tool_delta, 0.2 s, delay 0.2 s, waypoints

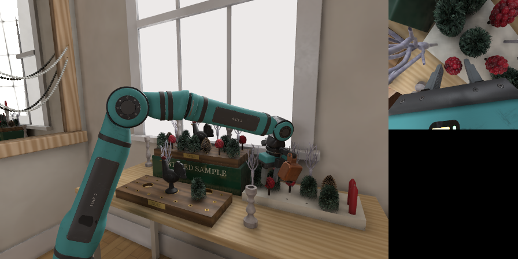R 304 341 832, -7 98 16, 92 0 38, 51. Camera 445, 0 15 99, 100 2 0

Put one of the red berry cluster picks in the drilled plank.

R499500505500500499500
